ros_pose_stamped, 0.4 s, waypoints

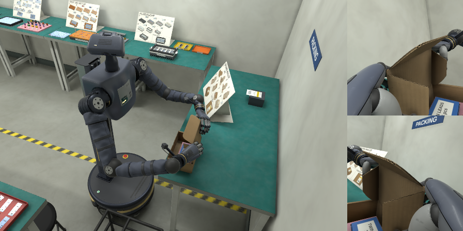R 574 -82 955, -11 69 -71, 58 63 52, 61, tips 13 10 124, 21 85 125, 4 86 125, -13 84 121, -28 85 109. L 556 72 954, 4 -70 -71, -71 48 -52, 59, tips 13 -10 124, 20 -84 125, 4 -85 125, -13 -81 121, -28 -83 109. Base. Camera 800 -969 1956, -28 71 -65, 92 40 5
right_pose: {position: {x: 0.5736, y: -0.0817, z: 0.9545}, orientation: {x: -0.263, y: -0.887, z: -0.342, w: 0.164}}
right_gripper: {position: 0.0610}
right_thumb: {thumb_x: 0.0128, thumb_y: 0.0097, thumb_z: 0.1242}
right_index: {index_x: 0.0205, index_y: 0.0854, index_z: 0.1253}
right_middle: {middle_x: 0.0038, middle_y: 0.0859, middle_z: 0.1251}
right_ring: {ring_x: -0.0127, ring_y: 0.0841, ring_z: 0.1213}
right_little: {little_x: -0.0275, little_y: 0.0852, little_z: 0.1093}
left_pose: {position: {x: 0.5557, y: 0.0720, z: 0.9535}, orientation: {x: 0.361, y: -0.852, z: 0.359, w: 0.126}}
left_gripper: {position: 0.0593}
left_thumb: {thumb_x: 0.0129, thumb_y: -0.0103, thumb_z: 0.1242}
left_index: {index_x: 0.0204, index_y: -0.0842, index_z: 0.1254}
left_middle: {middle_x: 0.0040, middle_y: -0.0849, middle_z: 0.1254}
left_ring: {ring_x: -0.0126, ring_y: -0.0815, ring_z: 0.1215}
left_little: {little_x: -0.0276, little_y: -0.0831, little_z: 0.1092}
base: {forward: 0.0000, left: 0.0000, turn_left: 0.000}

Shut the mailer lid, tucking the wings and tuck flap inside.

right_pose: {position: {x: 0.5544, y: -0.0861, z: 0.9436}, orientation: {x: -0.249, y: -0.896, z: -0.355, w: 0.092}}
right_gripper: {position: 0.0396}
right_thumb: {thumb_x: 0.0151, thumb_y: 0.0180, thumb_z: 0.1243}
right_index: {index_x: 0.0206, index_y: 0.0798, index_z: 0.1253}
right_middle: {middle_x: 0.0038, middle_y: 0.0826, middle_z: 0.1251}
right_ring: {ring_x: -0.0127, ring_y: 0.0790, ring_z: 0.1213}
right_little: {little_x: -0.0276, little_y: 0.0814, little_z: 0.1092}
left_pose: {position: {x: 0.5346, y: 0.0707, z: 0.9425}, orientation: {x: 0.351, y: -0.862, z: 0.363, w: 0.056}}
left_gripper: {position: 0.0381}
left_thumb: {thumb_x: 0.0159, thumb_y: -0.0189, thumb_z: 0.1242}
left_index: {index_x: 0.0206, index_y: -0.0778, index_z: 0.1254}
left_middle: {middle_x: 0.0040, middle_y: -0.0799, middle_z: 0.1254}
left_ring: {ring_x: -0.0126, ring_y: -0.0766, ring_z: 0.1215}
left_little: {little_x: -0.0276, little_y: -0.0785, little_z: 0.1092}
